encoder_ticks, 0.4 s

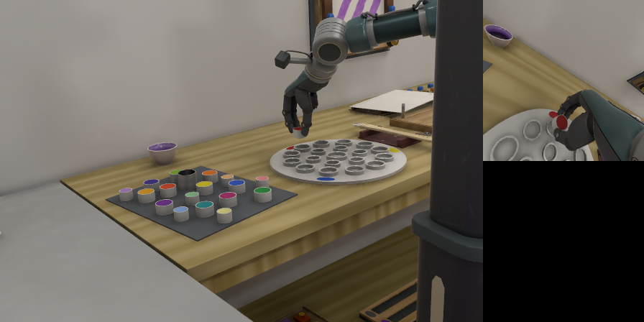R joints 27 37 -56 91 14 -54 55, 542 -140 60, 1 1 -100, 100 1 1, 23, tips 15 27 124, 24 65 125, 7 66 125, -10 42 56, -22 42 51. Torso joints 872. Base. Camera -471 439 372, 87 -37 -31, -41 -91 -7
2355,2474,1411,3086,2203,1436,2674,23,15,27,124,24,65,125,7,66,125,-10,42,56,-22,42,51,872,0,0,2048

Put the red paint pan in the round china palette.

2346,2468,1411,3065,2190,1452,2678,9,17,47,118,23,56,122,6,56,122,-11,42,56,-22,42,51,872,0,0,2048
